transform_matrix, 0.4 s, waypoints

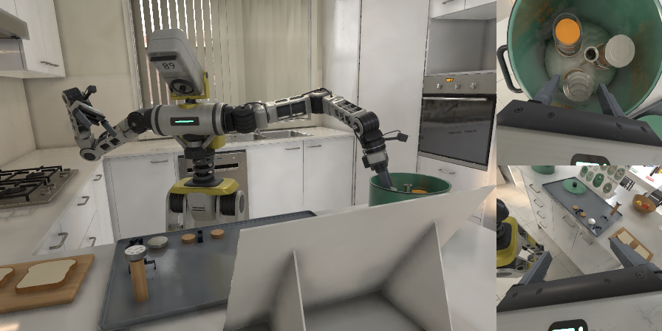R 260 -256 308, 33 76 -56, 91 -11 40, 110. L 222 717 113, 6 34 -94, 98 -17 0, 70. Base. Camera 1267 540 430, -94 -24 -23, -24 97 -4
right matrix: -0.242 0.911 0.332 0.260 0.640 -0.108 0.761 -0.256 0.729 0.397 -0.557 0.308; gripper: 0.110
left matrix: 0.163 0.985 0.061 0.222 0.924 -0.174 0.340 0.717 0.345 0.001 -0.939 0.113; gripper: 0.070
base: 0.000 0.000 0.000

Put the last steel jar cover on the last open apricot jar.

left matrix: 0.161 0.985 0.061 0.230 0.923 -0.172 0.344 0.708 0.349 0.001 -0.937 0.162
